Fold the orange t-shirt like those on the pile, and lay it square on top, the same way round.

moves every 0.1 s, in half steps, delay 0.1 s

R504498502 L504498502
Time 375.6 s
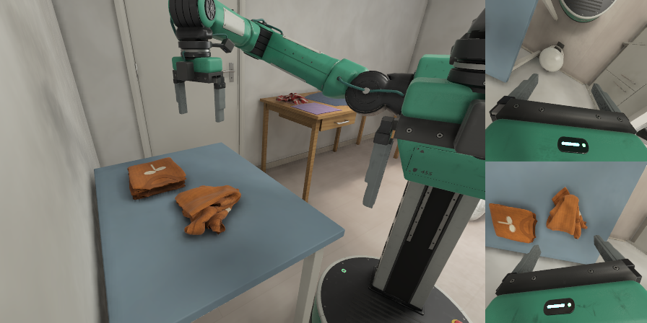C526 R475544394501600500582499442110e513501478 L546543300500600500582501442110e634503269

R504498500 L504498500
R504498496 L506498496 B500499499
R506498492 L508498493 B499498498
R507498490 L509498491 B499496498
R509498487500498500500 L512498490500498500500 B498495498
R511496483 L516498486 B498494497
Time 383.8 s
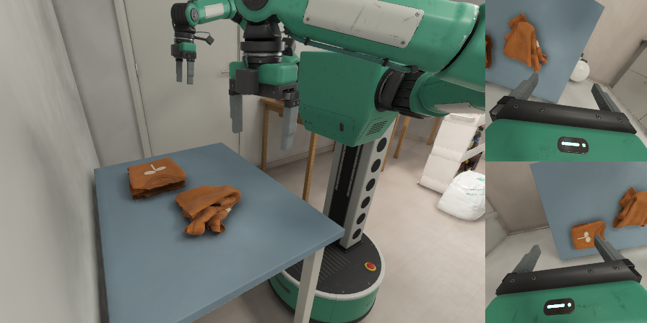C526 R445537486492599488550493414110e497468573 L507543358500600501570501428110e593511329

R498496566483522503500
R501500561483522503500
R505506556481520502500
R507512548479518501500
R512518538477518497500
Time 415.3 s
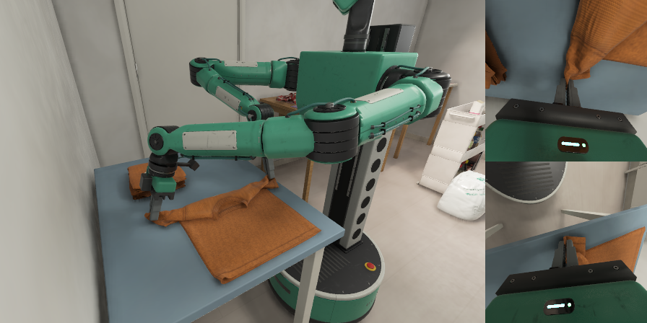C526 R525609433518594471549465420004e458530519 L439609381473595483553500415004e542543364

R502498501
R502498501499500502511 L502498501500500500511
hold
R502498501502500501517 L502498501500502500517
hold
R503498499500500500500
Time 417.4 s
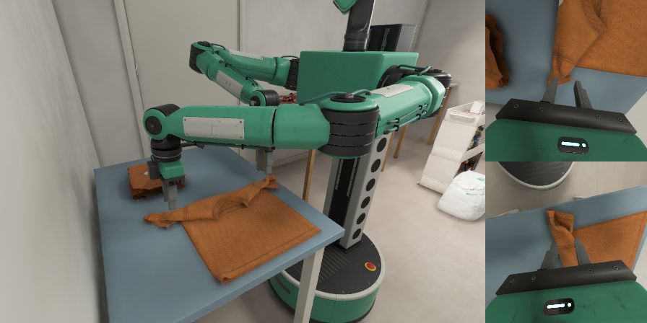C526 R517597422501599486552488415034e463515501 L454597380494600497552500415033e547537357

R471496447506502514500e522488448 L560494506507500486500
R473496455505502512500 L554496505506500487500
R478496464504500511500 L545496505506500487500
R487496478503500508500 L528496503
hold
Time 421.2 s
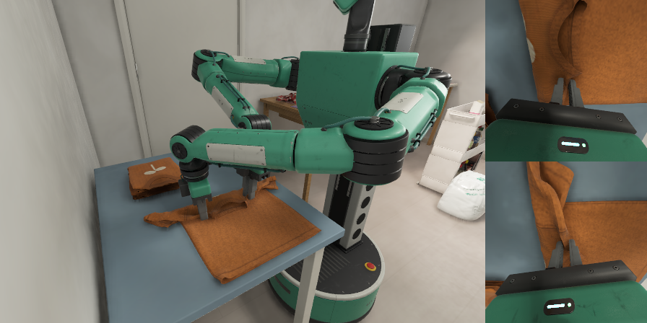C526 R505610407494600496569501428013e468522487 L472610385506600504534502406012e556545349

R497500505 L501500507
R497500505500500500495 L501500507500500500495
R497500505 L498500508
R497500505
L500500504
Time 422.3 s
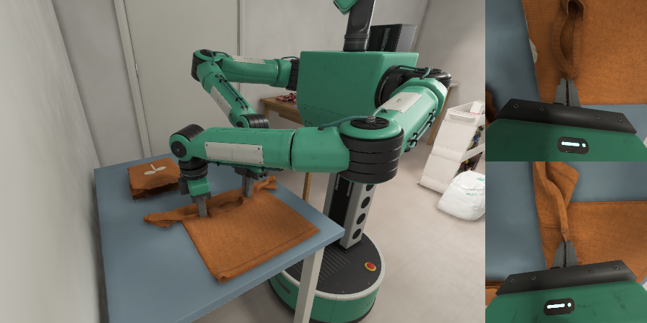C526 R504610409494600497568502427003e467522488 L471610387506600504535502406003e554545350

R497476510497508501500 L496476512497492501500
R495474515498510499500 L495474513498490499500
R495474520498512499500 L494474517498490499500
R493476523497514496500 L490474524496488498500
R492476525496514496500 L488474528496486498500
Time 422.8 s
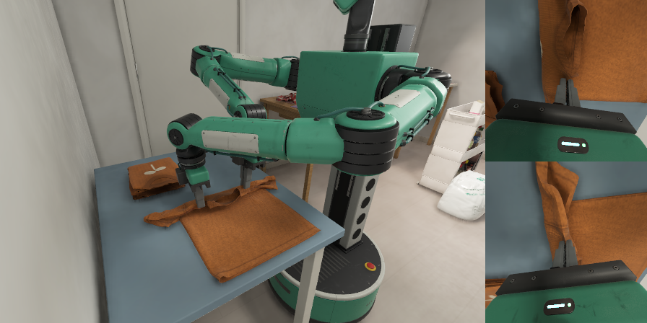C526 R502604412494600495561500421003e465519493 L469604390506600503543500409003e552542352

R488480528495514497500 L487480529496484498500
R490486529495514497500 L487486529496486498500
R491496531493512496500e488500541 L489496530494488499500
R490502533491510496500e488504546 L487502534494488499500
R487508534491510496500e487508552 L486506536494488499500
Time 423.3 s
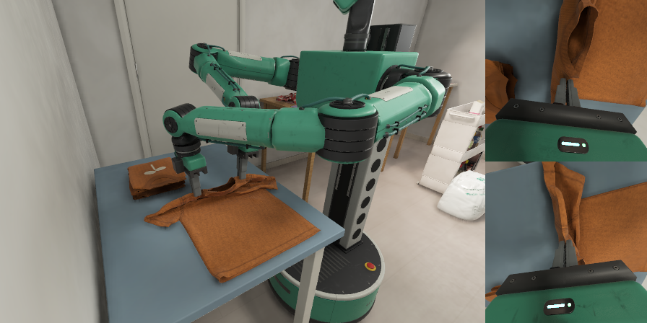C526 R499601420497599490551493414003e462517504 L466601398508600499554495416003e547539358

R487510534493510496500 L486510536494490499500
R488510532493508496500 L487508534496492500500
R494508526493508496500 L491508527496494500500
R497504514 L497504514
L502500505
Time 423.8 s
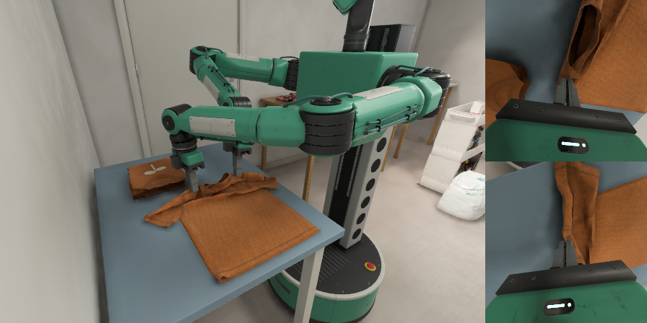C526 R496603428500599483543485411003e460520517 L462603407509599495560491421003e541540366

L503498499
hold
R502498501
hold
hold
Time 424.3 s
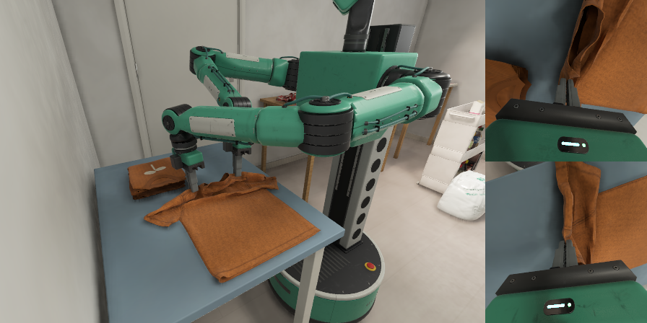C526 R496603428500599483543485411003e459520518 L462604407509599495560491421003e540540367

R500484504498500499500 L503484504498498499500
R499472511497502496500 L504470506498496499500
R500462518496504496500 L504460511496496500500
R501460521494502495500 L505458512496496500500
R499464520496502496500 L504464513496496498500
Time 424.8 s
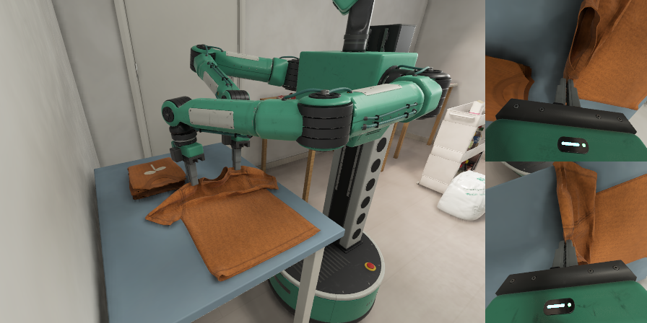C526 R495597430502598481541482411003e459518522 L462597409509599493562489422003e540537367

R499476520496504496500 L503474513
R498490521 L499490515496496498500
R495504522496502498500e499504533 L499502520496496498500
R497516523497502496500 L498514521496498498500
R497524523497502496500 L497520523496498498500
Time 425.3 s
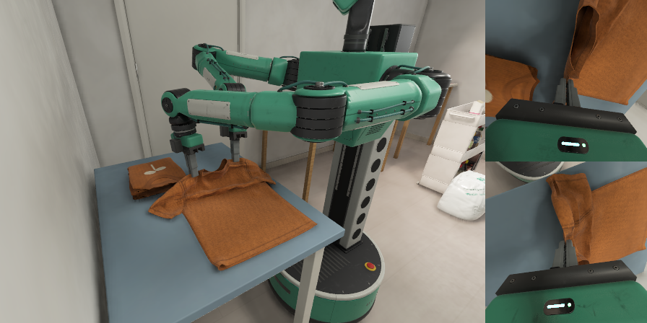C526 R494594436504597477539477411003e459518532 L462594413512599491564486425003e537535371

R495528522496502498500 L496524525496498498500
R495526522496502498500 L497522523496498500500
R496524521498502499500 L496518521
R499520515498502499500 L498514517498498499500
R501510507 L500510509
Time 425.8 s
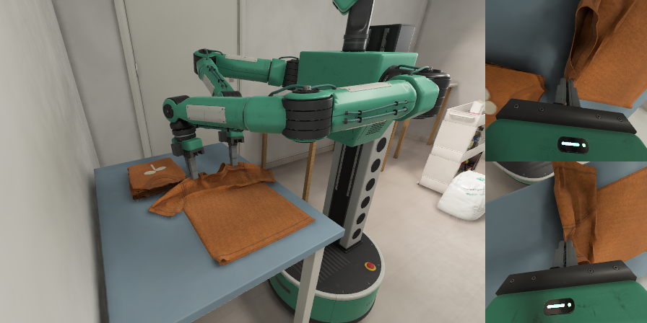C526 R493602442506596474537474411003e459523540 L460600419513598488565482426003e534537377

hold
hold
hold
hold
R502498501
R504490496 L505490494
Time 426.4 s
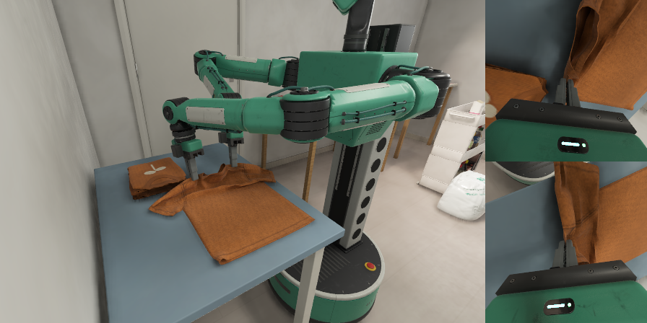C526 R492603443506596474536473411003e459524541 L460601420514598488565482427003e533538379

R510474485 L510476485502500501500
R515460474500498500500e500476473 L516460477504502502500
R519450467 L520452470504502502500
R523444463500498500500 L521446468505502503500
R524440461500498500500 L522444466505502503500
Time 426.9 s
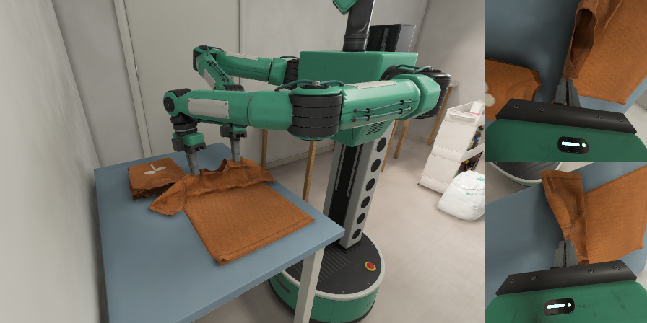C526 R495594437507596474537473411003e459519537 L463593414512599490565484425003e536534373

R524438461499498502500 L522442462504502502500
R522440460499498502500 L522442462502502501500
R523442458498498499500e508468457 L524444461501502498500
R527444455498498499500 L525444459501504498500
R529442452496498498500 L529444456
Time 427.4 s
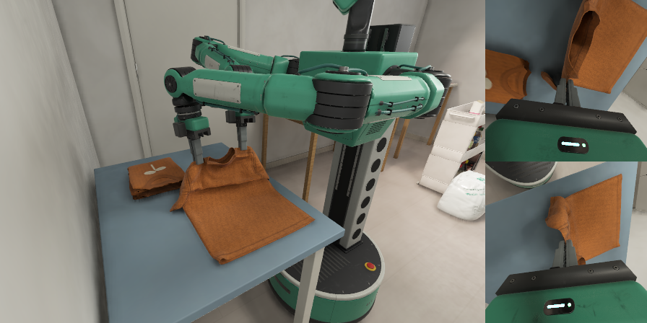C526 R501578426507596473539473412003e461511526 L468578404511599492563487423003e543527363

R531442451496498498500 L531442451498502499500
R531440448495498497500 L531442448496502498500e529460474
R532440445494498499500 L531440448e532448476
R534442446492498498500 L532440449499502497500e535438480
R533444447493498496500 L533442447497504496500e536442482
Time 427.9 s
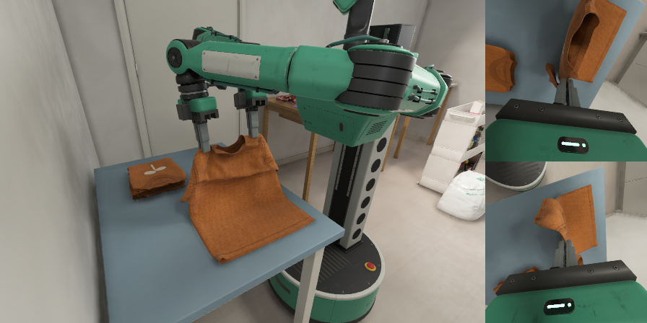C526 R509563412509595470540469414003e464503514 L476563391512599491561485422003e552517354

R530446450493498496500 L531446451e533456483
R528450454493498496500 L529450456496502498500e532452489
R525456459493498496500 L524456461e528454494
R522460464495498497500 L522460466498502499500e523470494
R515472474 L516472477
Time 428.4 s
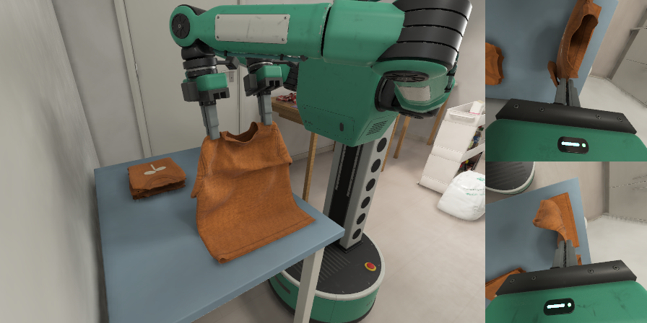C526 R516550399512593465540463416003e468499503 L483550378513598488559483421003e562502350

R507486490498500499500 L507486490
hold
R500498504 L500498504
hold
hold
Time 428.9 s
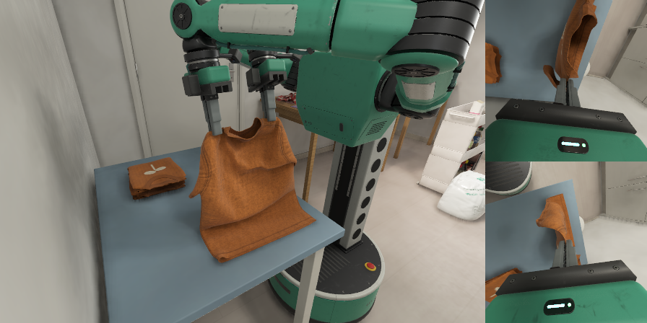C526 R518547397513592464540462417003e469498501 L484547376513598488558482421003e564500349

hold
hold
hold
hold
hold
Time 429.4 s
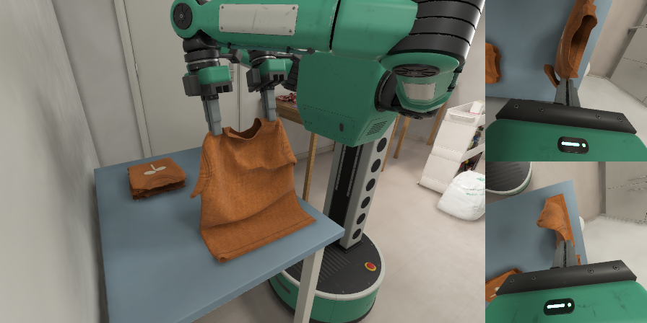C526 R518547397513592464540462417003e469498501 L485547376513598488558482421003e564500349

hold
hold
hold
hold
hold
hold
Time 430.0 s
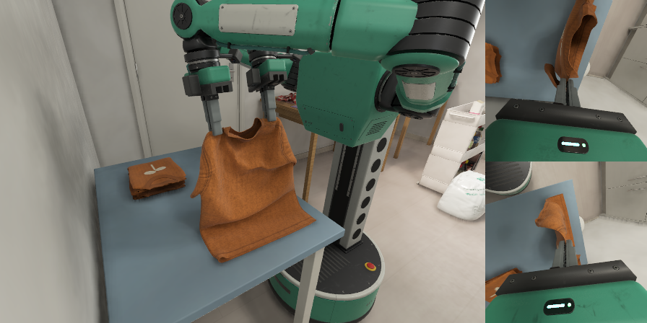C526 R518547397513592464540462417003e469498501 L485547376513598488558482421003e564500349

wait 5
R512478486499504497500 L510478485498494499500e512474504
R522456466498508495500 L522456466497488501500e525460499
R531436453498512495500 L531436453498486504500e537458494
R536430446497514492500 L534430446496484503500e538452499
R539428441498516490500 L534426441497482501500e540454500
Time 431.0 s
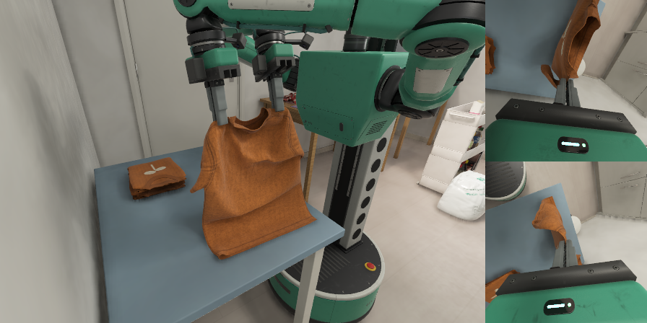C526 R522538389514592462533460415003e473494495 L489538368513598488565482426003e570493348

R537434440496516489500 L534432441497480501500e539458502
R537446440496516491500 L535448439497480501500e540464500
R537462440497518492500 L537462440496480503500e537478494
R539482441498518490500 L537480440496480503500e535496484
R538496438498516490500 L537496440498482504500e533506479
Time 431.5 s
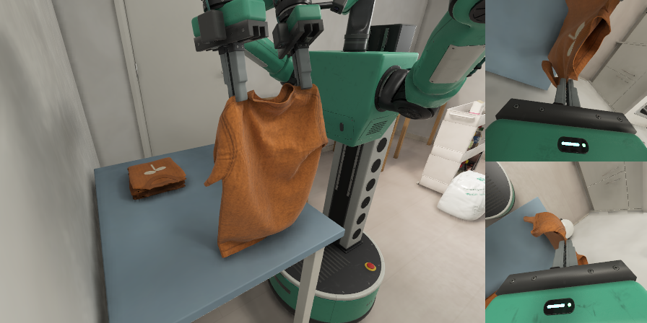C526 R532524373516590459516457411003e484487481 L498524352513598488578482440003e582483347

R536502437500516491500 L536504437499482502500
R539504437501518489500 L537506436498480504500
R540506439501518489500e546506445 L538506438498480504500
R534508446500516491500 L534508446500482504500
R526510457499514493500 L528508458499484502500
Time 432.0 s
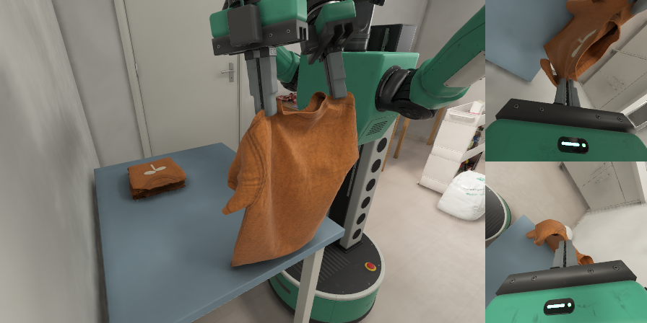C526 R542526355518589457498457410003e496487466 L508526334513599490588484454003e593485341

R520516470499512493500 L520514470499488502500
R511528483500510496500 L511528483499492502500
R506544492499506497500 L509546491499492502500
R504566496499504497500e495528488 L507566495e507524486
R506580496501504498500e493534487 L506578496498496499500
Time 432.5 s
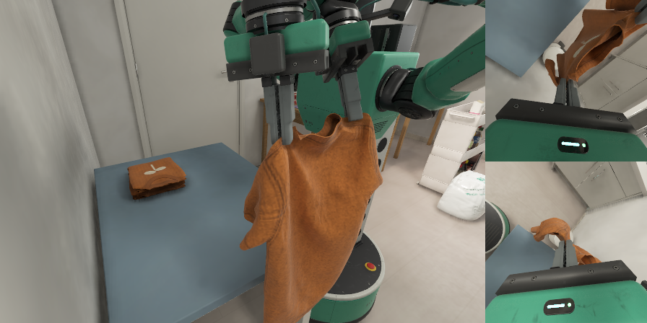C526 R546534348518588456488457410003e500491459 L512534327512599491592486463003e598489336

R505576498501504498500e494534486 L504574500498496499500
R504564500e495530488 L504564500499496502500
R502536501 L502536501
hold
hold
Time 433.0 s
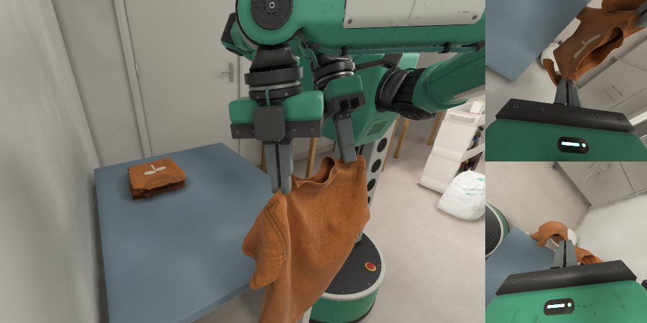C526 R547551347518588456486458410003e499498457 L513550326512599491593486466003e600495333

hold
hold
L501498503
hold
R500496504 L500498504
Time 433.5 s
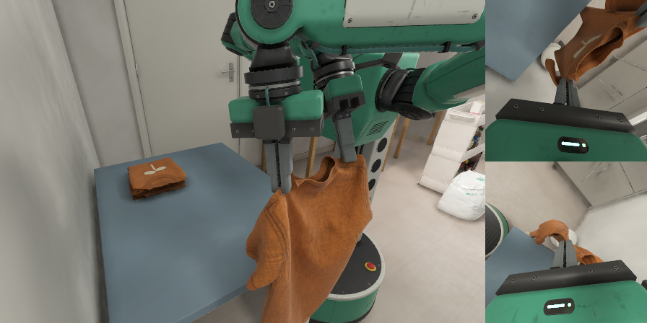C526 R547550347518588456486458410003e499498457 L513550326512599491593486466003e600495333

hold
hold
hold
hold
hold
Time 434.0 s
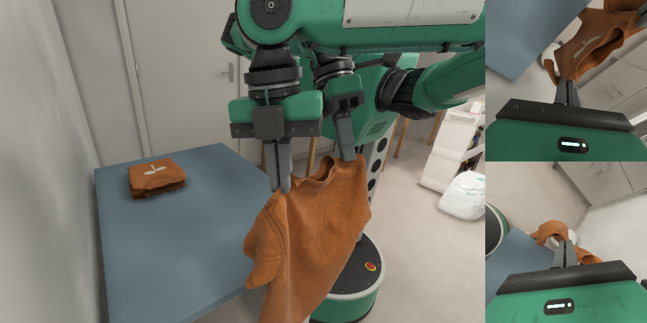C526 R547550347518588456486458410003e499498457 L512550326512599491593486466003e600495333

hold
hold
hold
hold
hold
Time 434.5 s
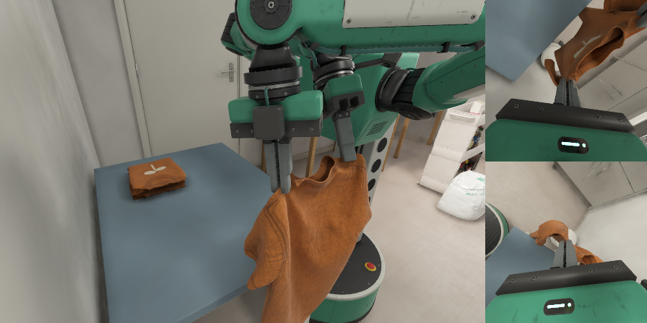C526 R547550347518588456486458410003e499498457 L512550326512599491593486466003e600495333

hold
R500522504500502500500 L500522504
R499548506 L499546506
R499568506501500498500 L499568506
R498578508501500498500e488536492 L499578506
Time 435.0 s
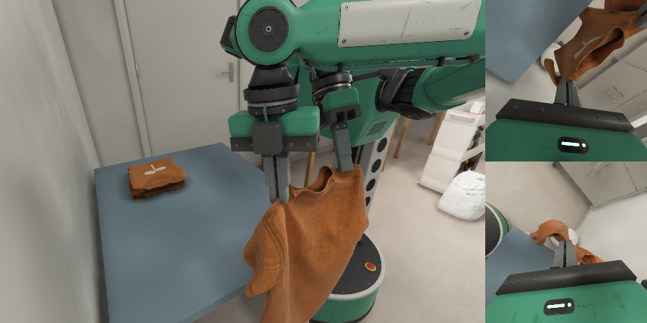C526 R547557347517588456485458410003e498500456 L512557326512599491593486466003e599497332

R498584508e493532492 L498582508
R499584511 L497582510
R498578513 L497578510500500500500
R495570513 L496570512e481526497
R494564517 L495562515
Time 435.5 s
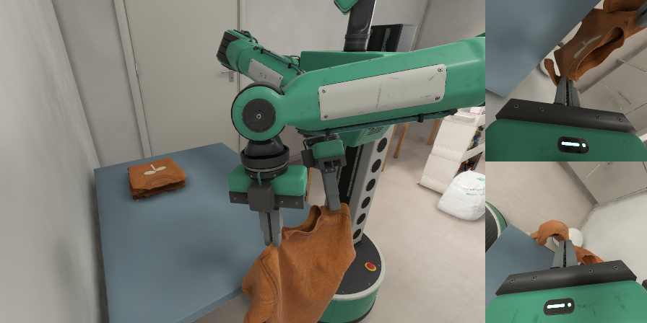C526 R546579349518588456485459410003e495509455 L511579328512599491593486466003e597506330

R489556521 L492554521
R486552529502500501500 L486552529498502499500
R482552536502498501500e483514512 L482550536
R479548541501498503500e481510515 L479546541496502498500
R478540545503498504500 L478538545496502498500
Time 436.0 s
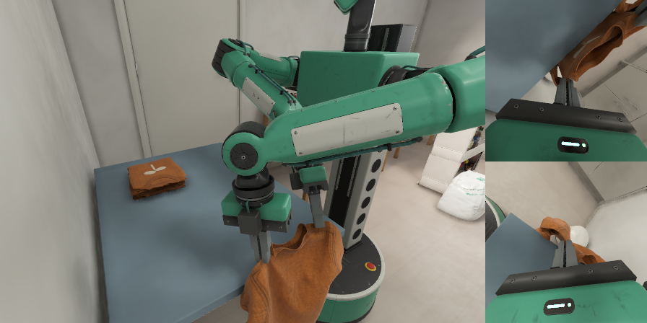C526 R542595356518589457486459410003e491514457 L508595334513599490592484465003e590511330

R477530546503498504500 L475530546498504499500
R477520546503496504500 L475520546
R476512548 L475512546500502500500e460504518
R476506548503498504500 L474504547500504500500
R474502552503496504500e478486531 L471502553500504500500
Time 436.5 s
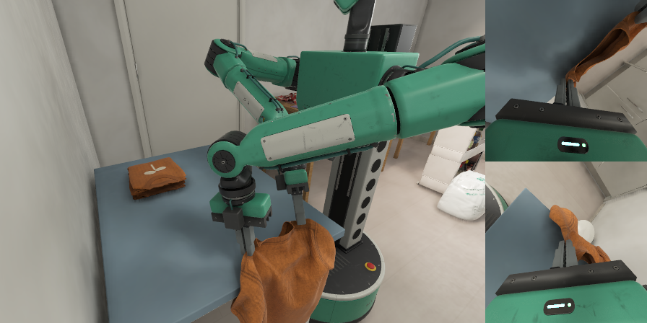C526 R535602368516590459489460409003e484515464 L501602346514598488591483463003e580514334

R470502554503496504500 L470502554500504500500
R469500558503496504500 L469502558500504500500
R467502562504496504500 L467502562501506498500
R465502565504494504500 L464502563501506498500
R465502565504494504500e473488549 L461500563502506501500e449504535
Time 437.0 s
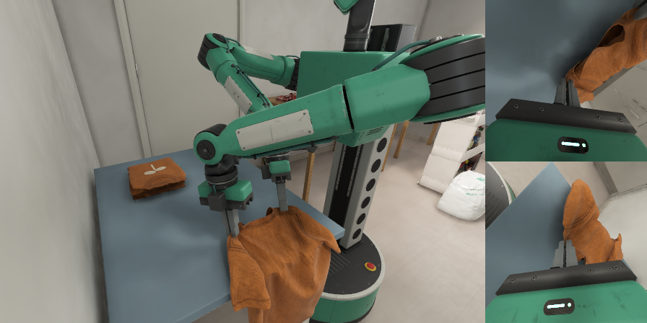C526 R527603382514592462494463407003e477510474 L492603361514598488589482458003e569515340

R464502567504494504500e476486548 L462500566502506501500
R464500567504496504500e476488553 L462500566500506500500
R464502567504496504500e475492554 L462500566500506500500
R462500566504494504500e477494555 L463500564500506500500
R463500564504494504500e478494556 L463500564502506501500
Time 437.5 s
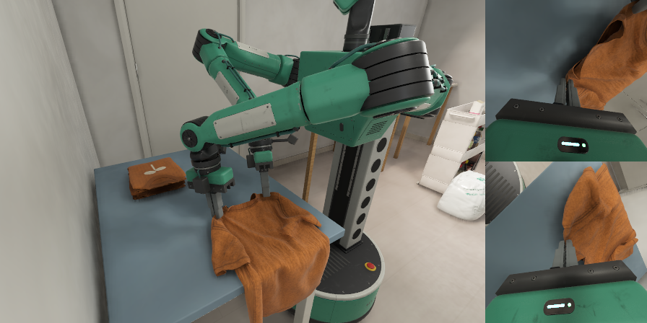C526 R517603400512593466500466406003e471507488 L482604378514598488587482453003e556516350

R466502563504494504500e481494555 L464500563502506501500
R467502562504494506500 L465498561500506500500
R468500560504496506500 L468500560500506500500
R469500556504496504500 L469500556
R470500554504496504500 L469500552502504501500
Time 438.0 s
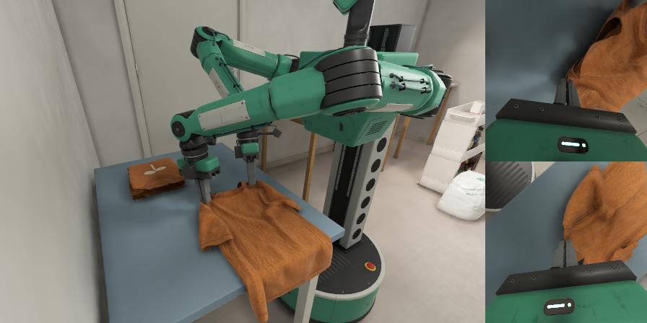C526 R507604416509595469506469405003e466504503 L472604395514598488584482448003e545519362

R475500550503496504500e491498545 L471500548500506500500
R478500545503496504500e494494539 L476500544500506500500
R478500538503496504500e495496536 L480498539
R483500534504496502500e495500531 L482500531500502500500
R492500521 L491500518
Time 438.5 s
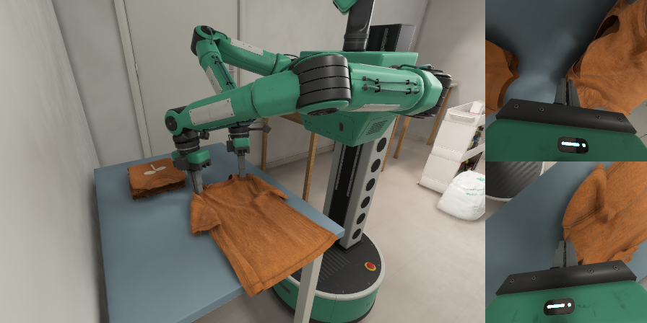C526 R500604428508596472511471405003e464503515 L465604407514598488582482445003e538522372

L499498506
hold
hold
R503498499499500502500
hold
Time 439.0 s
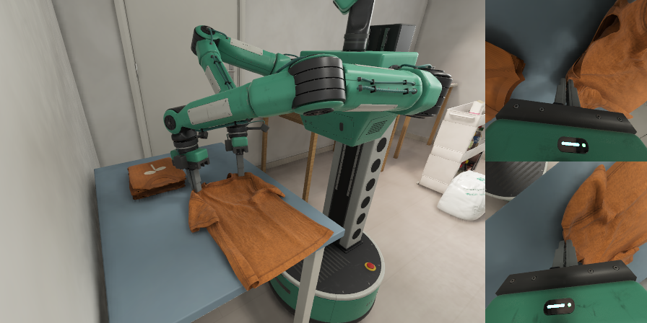C526 R499605430508596473512472405003e464502518 L464605408514598488582482445003e536522374

R502498501 L503498499
L504498497
hold
hold
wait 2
R497504505500496500500 L497502505503504499500
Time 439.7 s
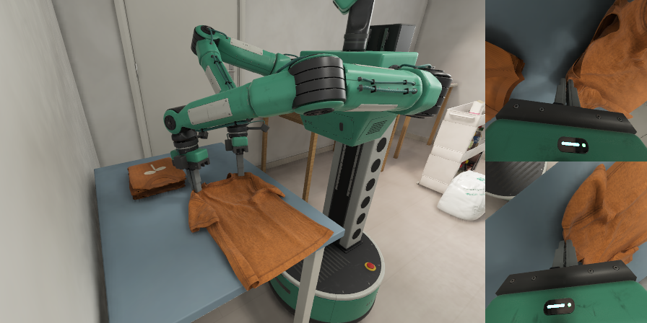C526 R499604430507596472512472405003e464502518 L464605408514598488582482445003e536522374

R492508512499492502500 L494506513503510499500
R489512517498488504500 L490510520501512498500
R488512519500486504500e491526522 L488512523501514498500
R487514521500488504500e488534528 L488514523503514499500
R488512519500488504500e489530530 L488512519502512501500
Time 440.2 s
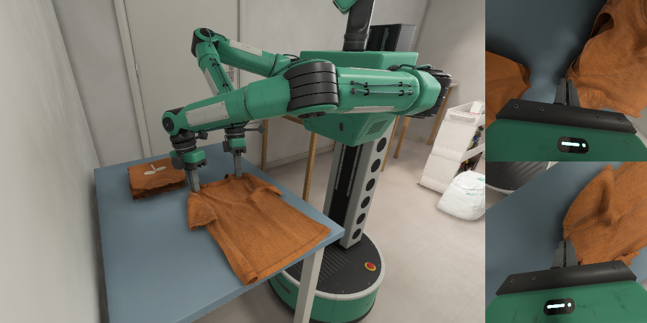C526 R496607433508596472520471406003e462505522 L462607412514598488576481438003e534525378

R491510513500490504500 L493508514502510501500
R496506509498494504510 L497506510502506501510
R498502504499496502500 L498502504500504500509
hold
L503498499500500500500
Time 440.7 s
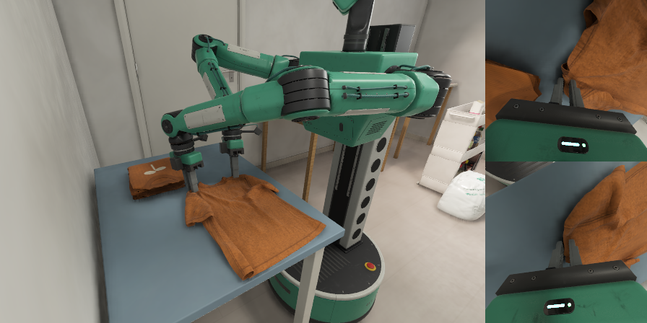C526 R494610436507596472528471408013e461510527 L459609415513598488571482432012e532528381

R503498499500500500511 L503498499500500500512
hold
hold
hold
R504498502 L504496500
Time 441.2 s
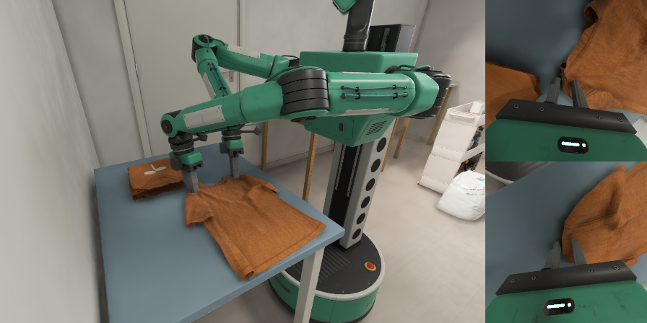C526 R494610436508596472528471408024e461510527 L459610415514598488571482432024e532528382

R501492503 L502490501502500501500
R499482506501498503505 L501480503502502501504
R498470508503496504500 L499470502504504502500
R497462510503496504500 L498462504504506502500
R497458510503496504500 L498458504504506502500
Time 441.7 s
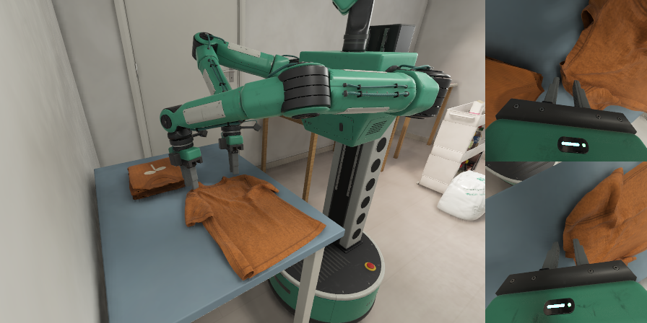C526 R493605438507596473530473409029e461507529 L459605416513599490570484430028e532526381

R499456506503494504503 L497456501504504502504
R509458500504492504500 L496458489505502503500
R522458491507492504500e510466480 L496458473505502503500
R537456480509490504500 L494456454506502505500
R549454473508488506504 L491454437505502507504
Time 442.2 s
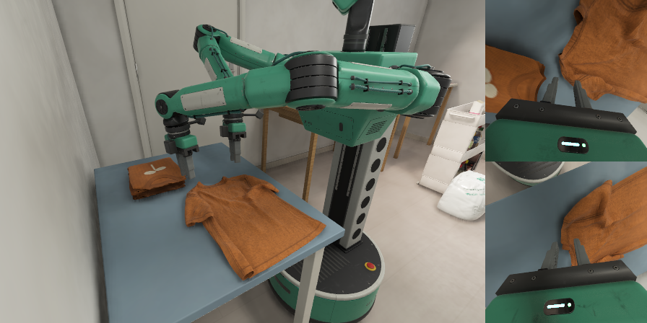C526 R495594438505597478536477410032e464500530 L457594413510599493567488427032e534521378

R558454469508488506500 L489454425505502507500
R564454467509488504500 L488454418505502507500
R564456467511488505500 L489456416505502507500e522486471
R561458468509488504505 L489460420505502507504
R553464471507488504500e526472444 L489464432505502507500
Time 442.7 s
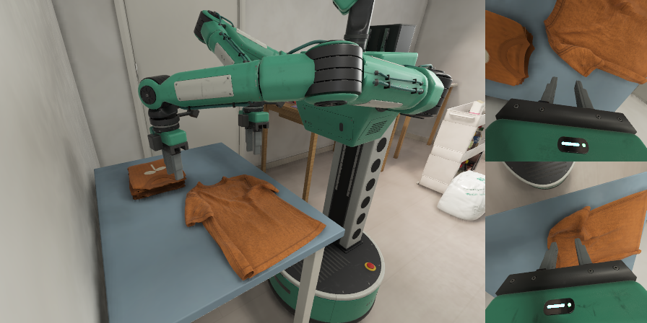C526 R510582430501599487548488413041e469490514 L453582392503600498567496425040e541516369

R540472478505492503500 L491472446504502506500
R525482490504496502500 L497482471
L500492491
R502498501
hold
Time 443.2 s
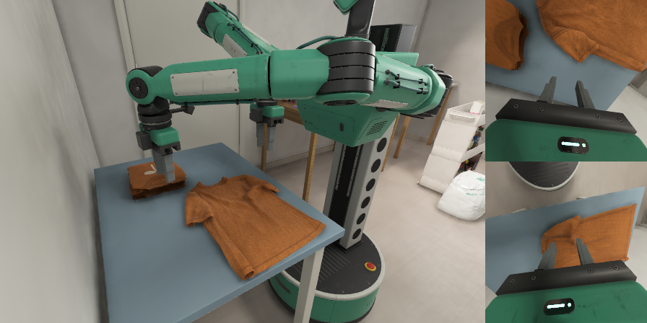C526 R517577426500600490552492415041e474485505 L451577382500600501566500425040e543515365

hold
hold
hold
R503500499
hold
hold
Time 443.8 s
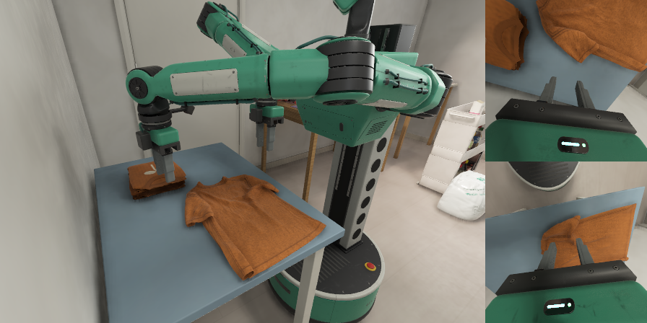C526 R517578426500600490552491415041e474485505 L451578382500600500566500425040e543515365

hold
R505506498 L507508499500488500500
R509514496502500501500 L512520499500476500500
R513518493 L516528499500470500500
R513520493502500501503 L516528499500468500500
